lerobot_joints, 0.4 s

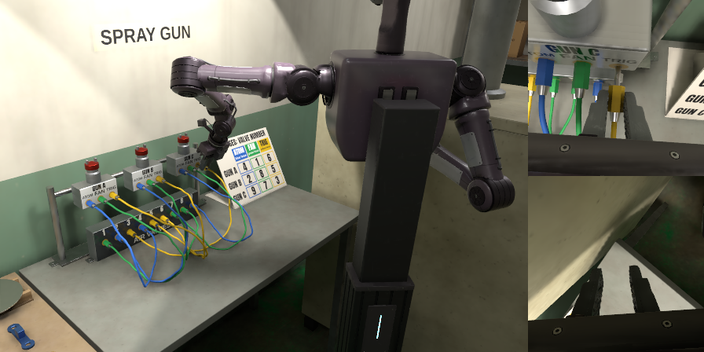R joints -35 12 -11 138 2 -74 111, 354 -173 215, 45 6 -89, -89 12 -44, 28. L joints -4 94 -24 111 -47 -33 149, 418 509 226, 35 35 -87, 71 -71 0, 16. Torso joints 904. Base. Camera -1105 417 846, 91 -8 -40, -7 -100 3
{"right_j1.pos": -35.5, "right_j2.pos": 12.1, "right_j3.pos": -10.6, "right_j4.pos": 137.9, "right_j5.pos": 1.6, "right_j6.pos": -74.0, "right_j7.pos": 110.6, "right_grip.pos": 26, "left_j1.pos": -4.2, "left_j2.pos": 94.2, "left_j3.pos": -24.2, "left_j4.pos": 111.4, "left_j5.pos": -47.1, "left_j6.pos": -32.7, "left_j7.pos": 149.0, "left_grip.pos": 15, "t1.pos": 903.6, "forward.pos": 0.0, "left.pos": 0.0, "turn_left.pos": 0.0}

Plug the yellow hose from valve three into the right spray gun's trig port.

{"right_j1.pos": -34.8, "right_j2.pos": 12.6, "right_j3.pos": -11.2, "right_j4.pos": 137.5, "right_j5.pos": 2.0, "right_j6.pos": -74.4, "right_j7.pos": 111.0, "right_grip.pos": 26, "left_j1.pos": -2.8, "left_j2.pos": 89.8, "left_j3.pos": -22.1, "left_j4.pos": 106.2, "left_j5.pos": -48.9, "left_j6.pos": -32.1, "left_j7.pos": 143.8, "left_grip.pos": 0, "t1.pos": 903.5, "forward.pos": 0.0, "left.pos": 0.0, "turn_left.pos": 0.0}
